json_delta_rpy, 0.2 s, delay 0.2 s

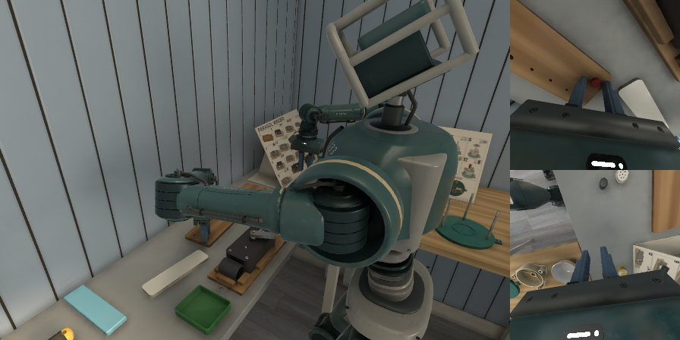R 327 -315 1028, -1 0 -100, 100 0 -1, 21. L 509 49 881, 0 0 -100, -50 86 0, 31. Base. Camera -48 632 1494, 48 -76 -43, -84 -54 1

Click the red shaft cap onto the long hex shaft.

{"left": {"position": {"x": -0.3, "y": -0.2, "z": -0.8}, "grip": 0.00}}
